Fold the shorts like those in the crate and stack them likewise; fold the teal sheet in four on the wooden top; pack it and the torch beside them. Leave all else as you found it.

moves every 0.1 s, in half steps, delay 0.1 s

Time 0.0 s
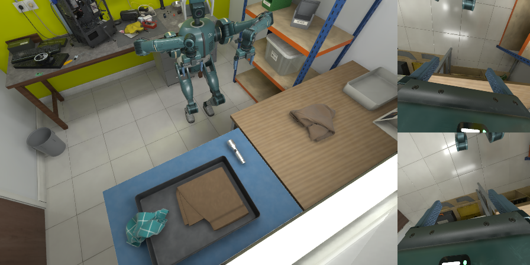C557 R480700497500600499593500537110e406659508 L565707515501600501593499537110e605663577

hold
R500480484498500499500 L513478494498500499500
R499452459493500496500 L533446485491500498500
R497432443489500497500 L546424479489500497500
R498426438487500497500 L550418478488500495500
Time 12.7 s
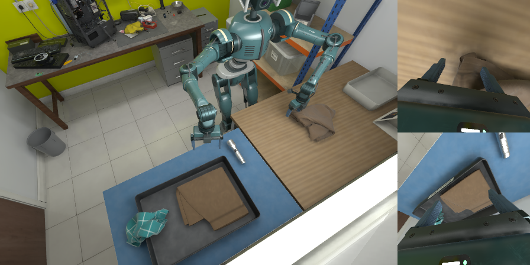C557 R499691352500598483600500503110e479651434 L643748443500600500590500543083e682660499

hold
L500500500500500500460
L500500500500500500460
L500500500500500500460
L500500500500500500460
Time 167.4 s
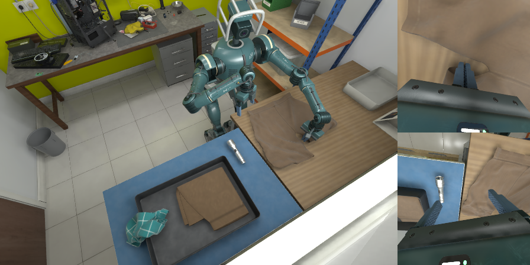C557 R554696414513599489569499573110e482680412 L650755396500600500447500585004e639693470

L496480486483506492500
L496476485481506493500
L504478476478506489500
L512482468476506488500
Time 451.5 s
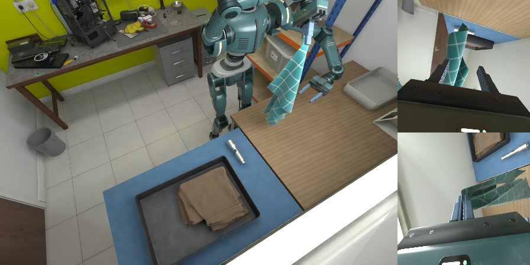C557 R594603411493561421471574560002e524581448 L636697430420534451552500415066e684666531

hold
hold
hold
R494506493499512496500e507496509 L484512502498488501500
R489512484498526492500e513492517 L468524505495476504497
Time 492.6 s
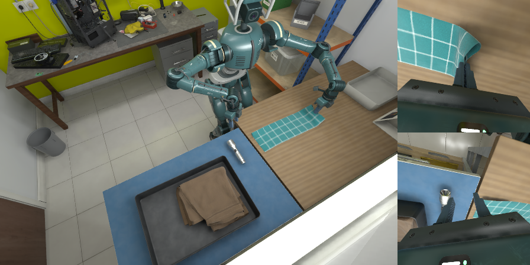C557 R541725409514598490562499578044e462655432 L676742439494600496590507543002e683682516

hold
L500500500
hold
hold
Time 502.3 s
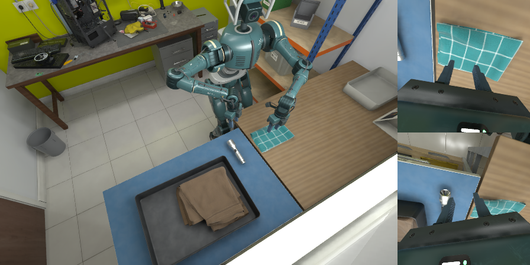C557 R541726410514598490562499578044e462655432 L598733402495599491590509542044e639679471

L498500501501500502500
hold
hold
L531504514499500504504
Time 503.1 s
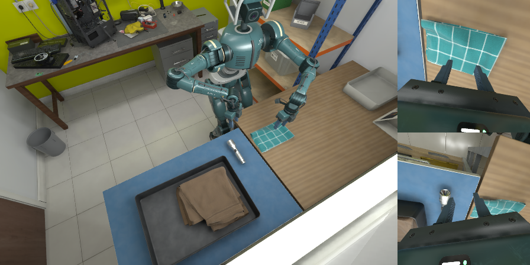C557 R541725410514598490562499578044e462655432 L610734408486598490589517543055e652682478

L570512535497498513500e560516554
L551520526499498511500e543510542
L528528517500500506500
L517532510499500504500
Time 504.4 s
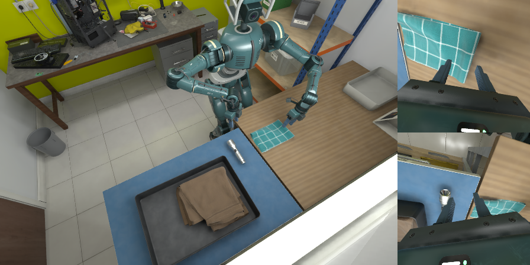C557 R541725410514598490562500578044e462655432 L625745416477597489586525544052e667689492

L498532499506502490500
L500526500
L498516501
L500512500
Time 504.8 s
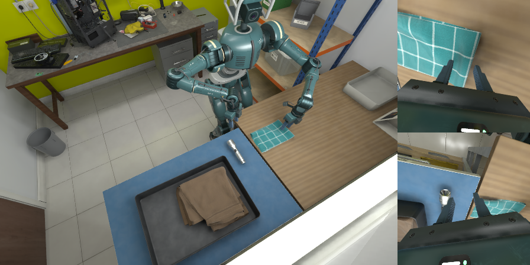C557 R541726409514598490562499578044e462655432 L624751416482598492588519543048e664691490

L499510498
L499510498
L498510501
hold
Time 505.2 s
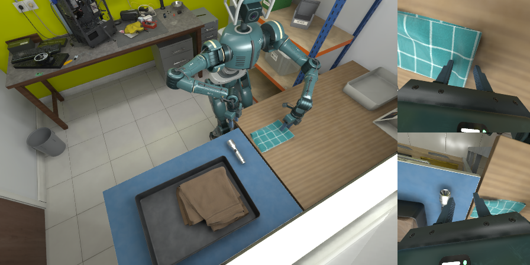C557 R541726409514598490562499578044e462655432 L624753416482598491588519543048e663692490

L500502500
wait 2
L498504501500500500491
L498504499500500500482
L493504498
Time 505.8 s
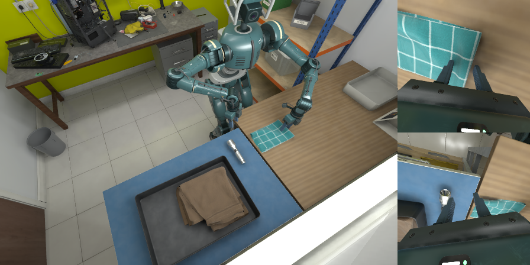C557 R541726410514598490562500578044e462656432 L625754416483598491588519543042e663692490

L495502497500500500488
L496502499499500502500
L498500499
L498500501499500502500
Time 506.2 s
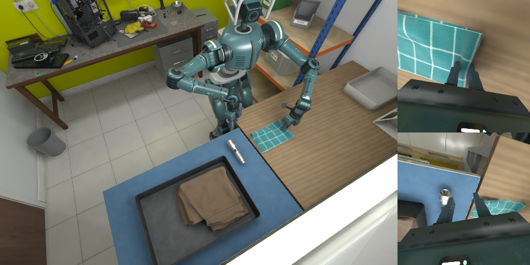C557 R541726409514598490562499578044e462656432 L623754416482598491588520543021e663693489

hold
L500500500
hold
L500500500500500500490
L500500500500500500490
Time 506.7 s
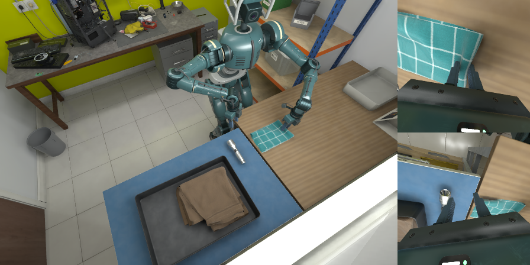C557 R541726409514598490562499578044e462656432 L623754416481598491588521543021e663693490

L500500500500500500490
hold
L502500499500500500494
hold
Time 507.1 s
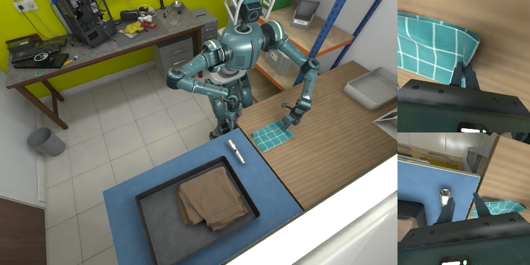C557 R541725410514598490562500578044e462655432 L623754416481598491588521543008e663693490

hold
hold
hold
L502506501
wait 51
L501496502
L498486501
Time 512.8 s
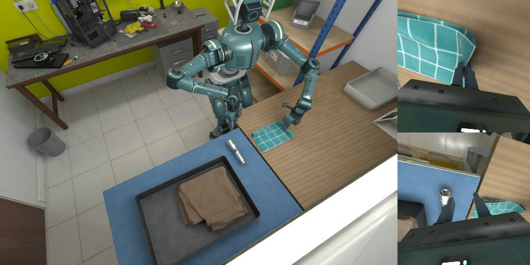C557 R541725410514598490562499578044e462656432 L623753416481598490588521543006e663693490

L498482499500500500490
L496478499500500500500
L493472498501500498500
L490464494
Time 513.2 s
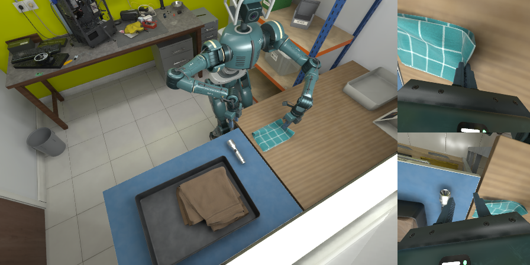C557 R541726409514599490562499578044e462656432 L623749415481598490588521543003e663691490

L488460493501500498500
L488460495501500498500
L488460495501500498500e494470485
L488464495501500498500e492476486
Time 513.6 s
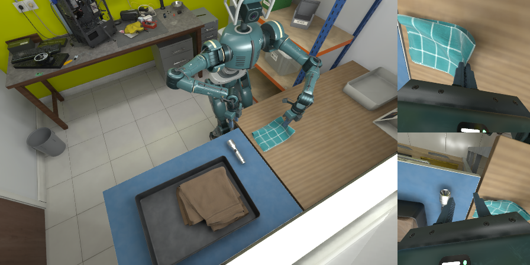C557 R541725409514598490562499578044e462655432 L620741414483598491588519543003e662688487

L493478496e493488489
L498494499e496496495
hold
hold
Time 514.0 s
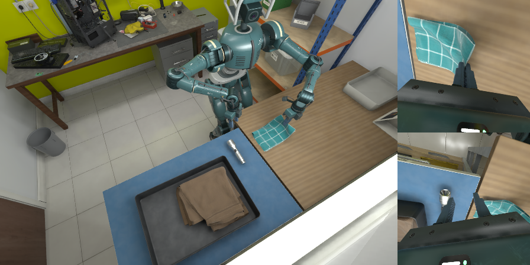C557 R541725409514598490562499578044e462655432 L619737413484598492588518544003e661684485

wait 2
L491474496501500498500
L479448491
L472434489501500498500
L475438490501500498500
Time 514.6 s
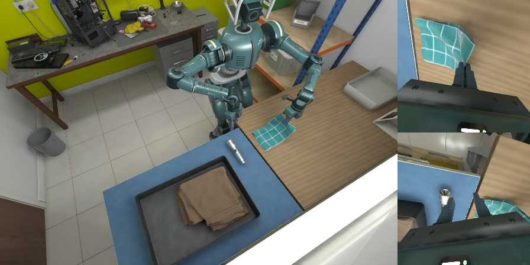C557 R541726409514599490562499578044e462655432 L617731412485599492588516544003e660681483

L476440490501500498500
L476438490501500498500
L479436493501502498500
L484438496501504498500
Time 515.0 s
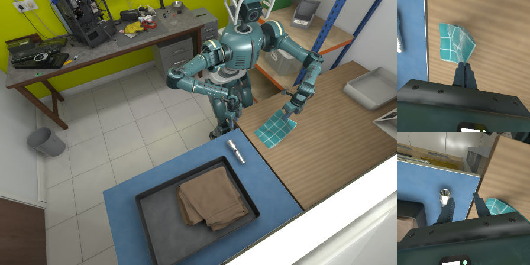C557 R541726409514599490562500578044e462655432 L612718410487599493589514544003e655674479

L489438497501506498500
L487440499501506498500e483460492
L487438499501504496500e481456493
L490440503501506498500
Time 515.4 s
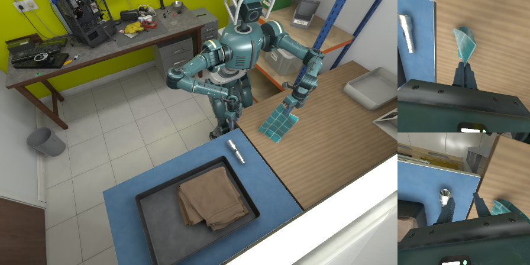C557 R541726409514599490562500578044e462656432 L609705409489599495590512541003e651667476

L504452522501516498500
L518464545499526498500
L526468555500530500500e546486533
L526468555500532500500e545474537
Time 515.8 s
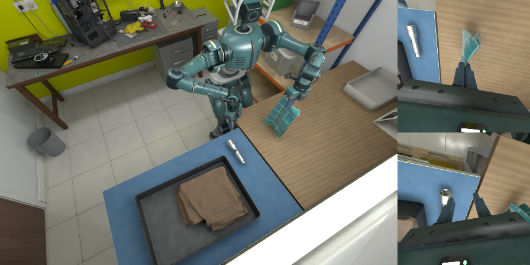C557 R541726409514598490562499578044e462656432 L609694414491599496595510531003e652661478

L523470554500532500500e542468538
L524472556502532499500e538468539
L526480557502530499500e538480539
L528490559500526500500e541486545
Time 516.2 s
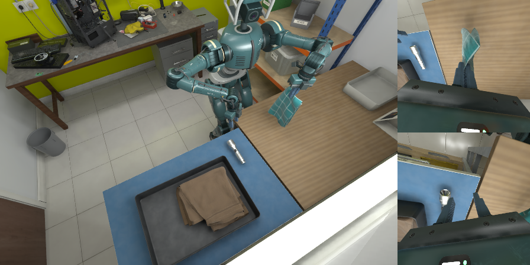C557 R541726409514598490562499578044e462655432 L615687426490599499599510508003e661655486

L529496560500526500500e540482549
L529496560500526500500
L528496559502526499500
L530496558502526499500
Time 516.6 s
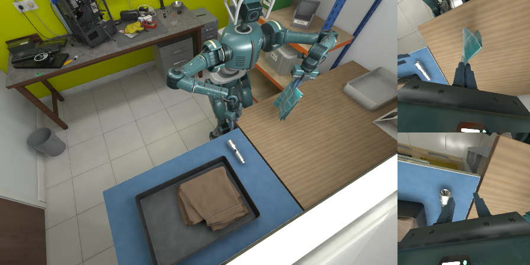C557 R541726410514598490562499578044e462655432 L621686439490599500599510489003e670652496

L530496558500526500500e531490552
L530494558500526500500e530484558
L531494560500526500500e527494553
L527496555502524499500
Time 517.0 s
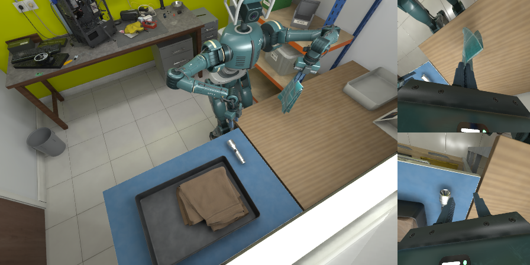C557 R541725409514598490562499578044e462655432 L627685451490599502595510470003e677651507

L515498533502514499500
L505500511
L500500500500502500500
hold
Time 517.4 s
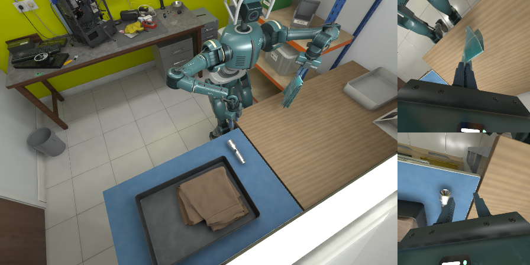C557 R541726410514598490562499578044e462655432 L631684459490599504591511460003e680652513

hold
hold
hold
hold
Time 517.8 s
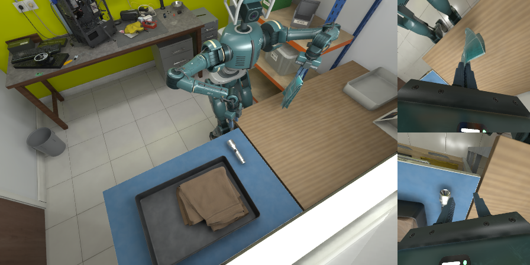C557 R541726409514598490562499578044e462655432 L631684459490599504591511459003e680652513

hold
hold
hold
hold
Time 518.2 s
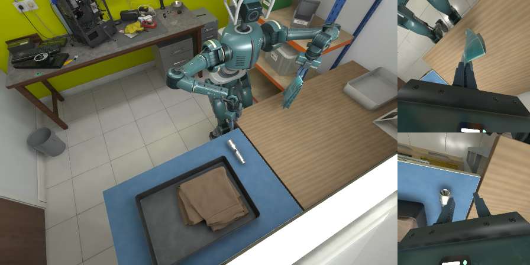C557 R541726409514598490562499578044e462655432 L631684459490599504591511459003e680652513

hold
hold
hold
hold
